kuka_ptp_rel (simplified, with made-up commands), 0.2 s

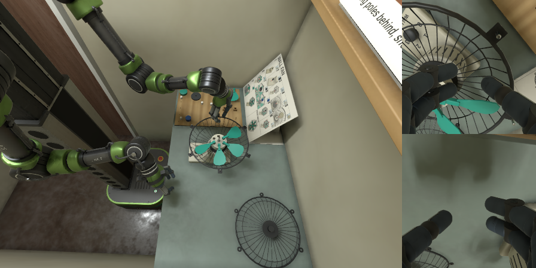R joints -10 -27 125 -40 -79 -83, 374 -240 107, 34 7 -94, -21 98 0, 34, tips 0 -26 146, 12 25 146, -12 25 147. L joints -23 19 96 -28 -92 -122, 586 44 204, 1 -14 -99, 77 63 -8, 24, tips 0 21 145, 12 -20 147, -12 -20 147. Torso joints 717. Base. Camera 508 -451 877, -1 51 -86, 100 3 0

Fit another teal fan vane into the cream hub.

R: GRIP(34.1)
L: PTP_REL {A1 1.72, A2 -0.62, A3 -0.25, A4 -2.11, A5 -3.67, A6 12.91}
L: GRIP(24.1)
